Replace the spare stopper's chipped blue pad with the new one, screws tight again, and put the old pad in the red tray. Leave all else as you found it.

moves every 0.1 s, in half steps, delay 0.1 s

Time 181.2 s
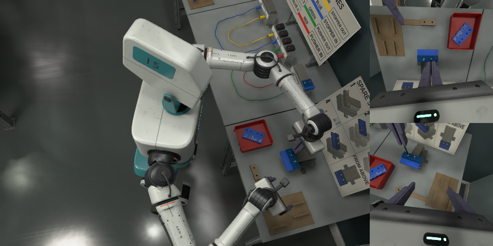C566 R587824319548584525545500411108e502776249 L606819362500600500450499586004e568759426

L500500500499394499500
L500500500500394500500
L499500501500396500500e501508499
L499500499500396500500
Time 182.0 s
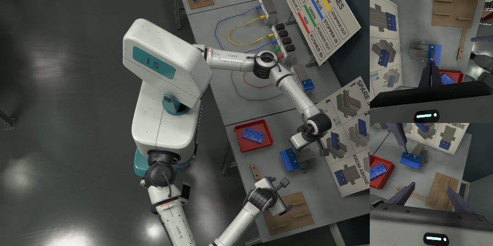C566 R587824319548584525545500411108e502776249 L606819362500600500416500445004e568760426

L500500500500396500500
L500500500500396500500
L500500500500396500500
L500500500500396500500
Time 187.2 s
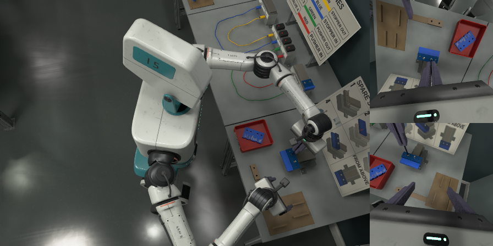C566 R587824319548584525545500411108e502776249 L606819362500600500433500574004e568759426

L500500500500394500500
L500500500500394500500
L500500500500396500500
L500500500500396500500
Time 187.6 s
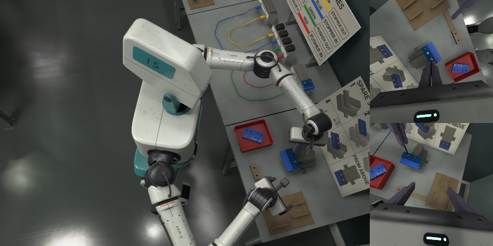C566 R587824319548584525545500411108e502776249 L606819362500600500400500502004e568759427

L500498500500396500500e500508500
L500500500500396500500
L499502499501394499500
L499500499501394499500
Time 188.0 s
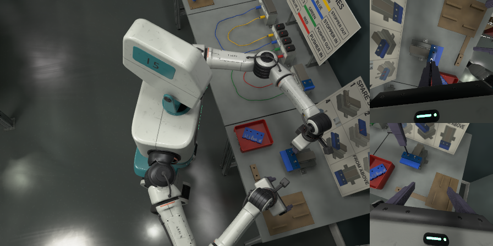C566 R587824319548584525545500411108e502776249 L606819362500600500429500430004e569760427

L500498500500396500500
L500500500500396500500
L500500500500396500500
L500500500500396500500
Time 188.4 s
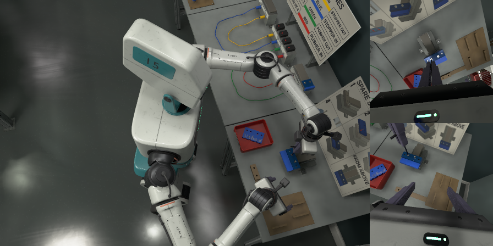C566 R587824319548584525545500411108e502776249 L606819362500600500502500400004e568760426

L500500500500394500500
L500500500500394500500
L500502500500396500500
L500504500500404500500
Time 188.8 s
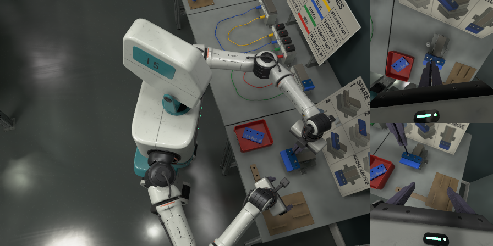C566 R587824319548584525545500411108e502776249 L606819362500600500574500433004e568760426

L500508500500440500500
L500510500
hold
L499502501500500500500
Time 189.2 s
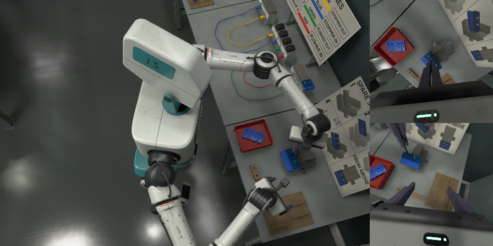C566 R587824319548584525545500411108e502776249 L606821362500600500596500474004e569761427

hold
hold
L500500500501542501500
L500500500501582501500
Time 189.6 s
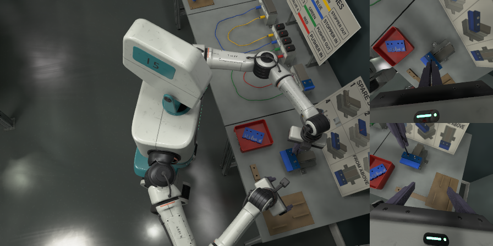C566 R587824319548584525545500411108e502776249 L606821362501600500596499474004e569761427

L500500500501596501500
L499500501500598500500
L499500501500598500500
L499500501500596500500
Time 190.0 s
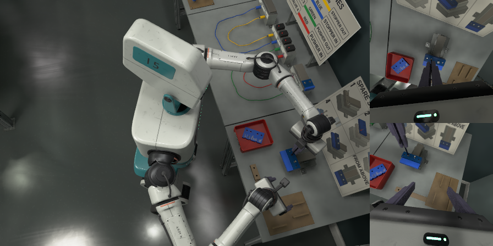C566 R587824319548584525545500411108e502776249 L606821362500600500557500418004e569761427

L500500500501596501500
L500500500501598501500
L499500501500598500500
L500500503499598501500
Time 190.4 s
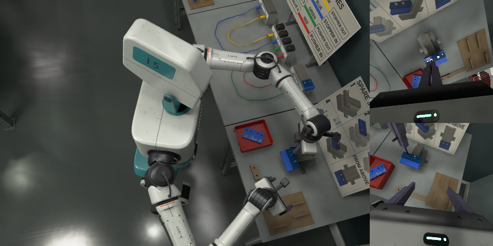C566 R587824319548584525545500411108e502776249 L606821362500600500486500401004e568761426

L501500501500596503500
L500500500501596501500
L499500501501598499500
L499500501500598500500
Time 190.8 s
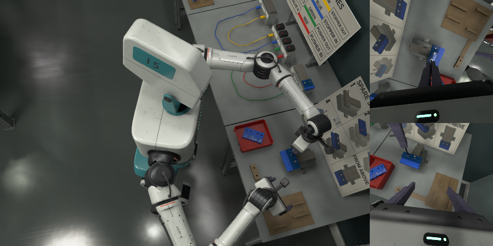C566 R587824319548584525545500411108e502776249 L606821362499600500422500437004e568760426

L499500501500598500500
L499500501500596500500
L500500500501596501500
L500500500501598501500
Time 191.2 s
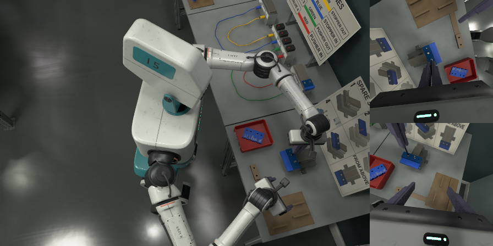C566 R587824319548584525545500411108e502776249 L606821362501600500400501508004e569760427

L501500501500598500500
L500500500500598500500
L500500500501596501500
L501500499501596501500
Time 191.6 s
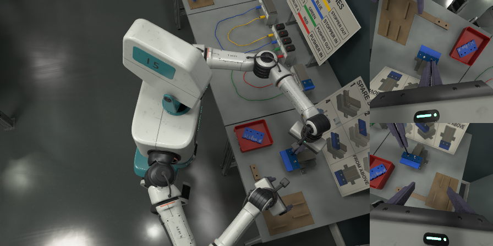C566 R587824319548584525545500411108e502776249 L606821362500600500433500574004e569760427

L500500500500598500500
L500500500500592500500
L500500500500558500500
L499500501500522500500
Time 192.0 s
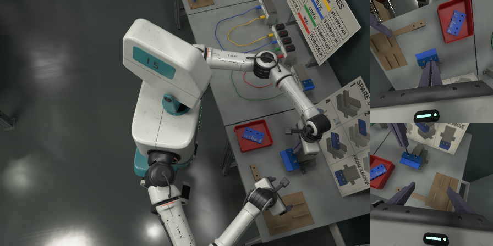C566 R587824319548584525545500411108e502776249 L606821362500600500498500600004e569760426

hold
L500500500503504500500
hold
hold
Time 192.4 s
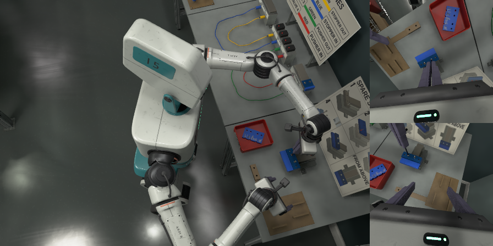C566 R587824319548584525545500411108e502776249 L606821362500600500507500600004e569760427

L499500501500534500500
L499500501500560500500
L500500500501544501500
hold
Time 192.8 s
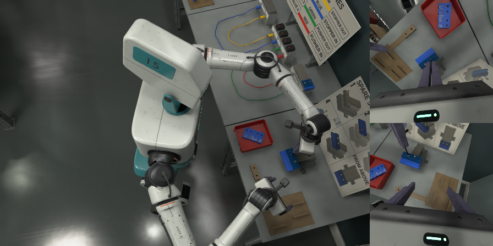C566 R587824319548584525545500411108e502776249 L606821362500600499529501596005e569760427

hold
hold
L500500500503482500500
L500498500503464500500
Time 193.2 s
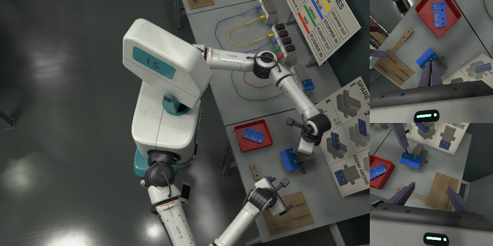C566 R587824319548584525545500411108e502776249 L606821362500600499534501594005e569760427

L500492500503474500500
L500486500501486499500
L500484500500474497500
L501488501499450499500
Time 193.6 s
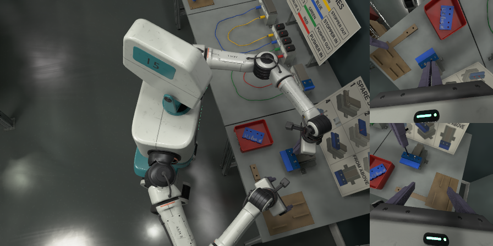C566 R587824319548584525545500411108e502776249 L606819362500600501515499599004e568759425

L501492499500424500500
L501494496500408500500
L500496494499402499500
L501498496499400499500
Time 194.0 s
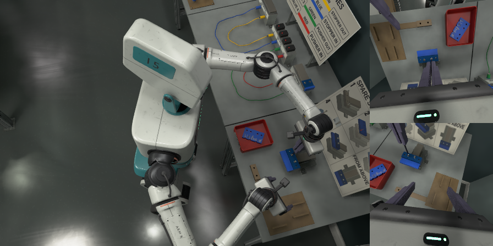C566 R587824319548584525545500411108e502776249 L606817361500600501462499593004e568758425

L501498496499398499500
L501498493500398500500
L501498493500400500500
L500500494500398497500
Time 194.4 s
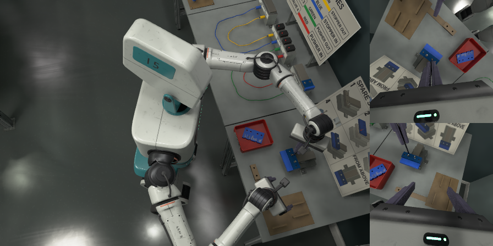C566 R587824319548584525545500411108e502776249 L606817360500600501408500539004e568758424

L501500496500398497500
L503500494499400499500
L501500493499400499500
L501500493500398500500
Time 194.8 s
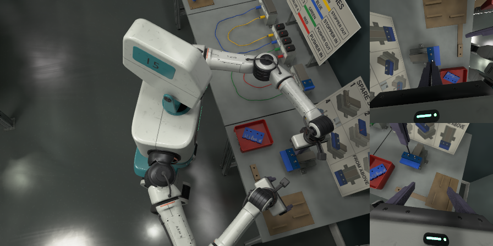C566 R587824319548584525545500411108e502776249 L607817359500600501407501463004e567757422

L503500494500398500500
L500500494500400497500
L500500494500400497500
L501500496499398499500
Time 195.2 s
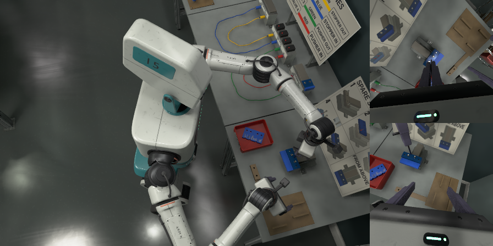C566 R587824319548584525545500411108e502776249 L607817357501600501460501408004e567757420

L503500494500398500500
L503500494500398500500
L500500494499398499500
L501500496499400499500e500504494
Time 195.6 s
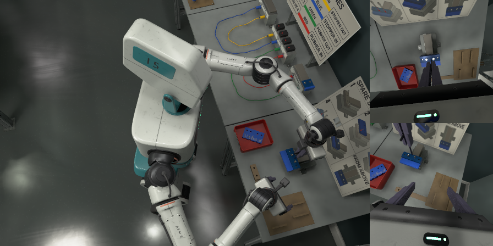C566 R587824319548584525545500411108e502776249 L607817356500600501537501407004e566757418

L503500494500402500500
L501500493500404500500
L500498494501416499500
L500500497500432500500
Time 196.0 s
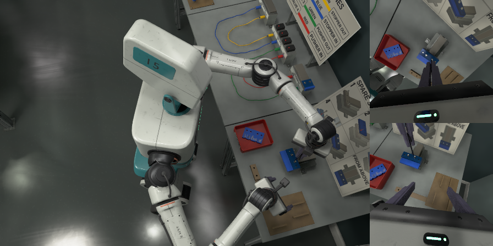C566 R587824319548584525545500411108e502776249 L608817355500600501591500459004e566757417

L501502496500450500500
L501504496500468500500
L500504497500484500500
L501502499
